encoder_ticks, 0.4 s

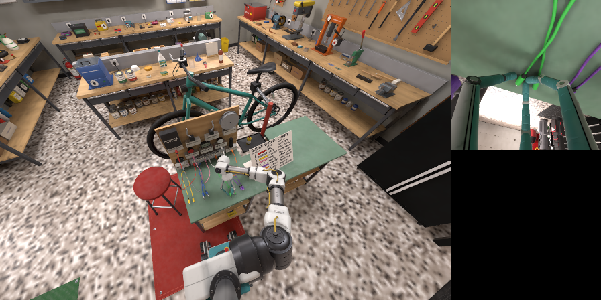R joints 58 36 -83 92 86 -99 149, 411 -196 15, -48 -7 -88, -3 -99 10, 15, tips 0 -28 200, 6 3 199, -6 3 200. Torso joints 488. Base. Camera 10 -29 1168, 57 -17 -80, -30 -95 -1
2712,2463,1098,3090,3023,926,3745,15,0,-28,200,6,3,199,-6,3,200,488,0,0,2048

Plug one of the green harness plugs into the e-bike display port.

2710,2461,1096,3087,3019,928,3746,0,0,-20,199,2,1,199,-2,1,200,488,0,0,2048
